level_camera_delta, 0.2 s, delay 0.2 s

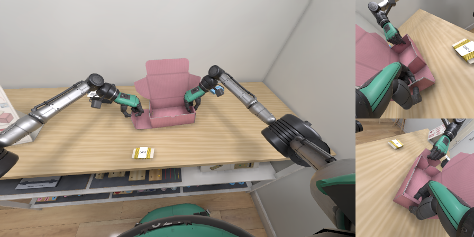R 78 443 460, 4 100 1, -99 4 -12, 0, tips 15 33 124, 17 51 123, 7 45 62, -10 43 56, -22 42 51. L -206 438 409, 2 100 1, -98 2 -20, 4, tips 18 -29 106, 19 -52 107, 6 -44 73, -10 -41 66, -22 -39 59. Base. Head -8 43. Camera 488, 1 74 67, 100 -1 0

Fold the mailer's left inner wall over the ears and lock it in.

R499511501499500500499t504532486i504478488m500499501r500500500l500500500 L535476507493500531496t501487496i501508497m500500496r500500495l501499496 B500500500 E500500
